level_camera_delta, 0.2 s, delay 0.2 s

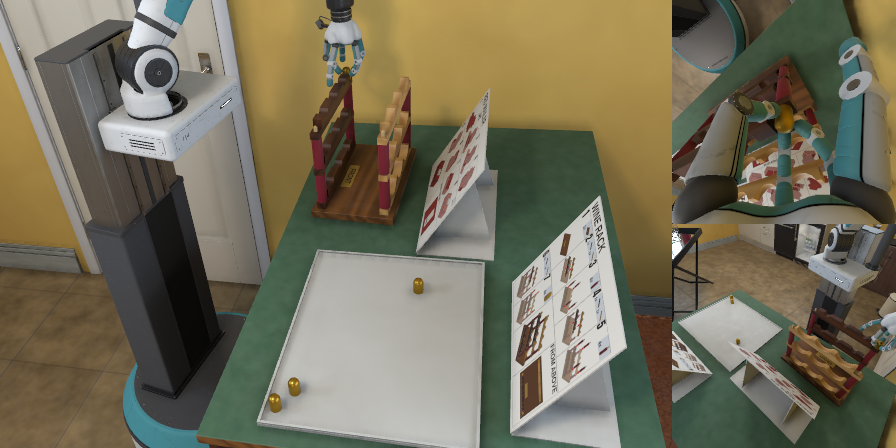R -22 758 1768, 3 100 -2, 98 -3 -21, 28, tips 0 -21 144, 91 -30 145, 13 18 146, -13 19 146, -90 -29 145. Base. Camera 1043, -4 60 80, 100 7 0

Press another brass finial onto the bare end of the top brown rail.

R498466484500500500504t500497502i518494488m501501501r499501501l480494488 B500500500
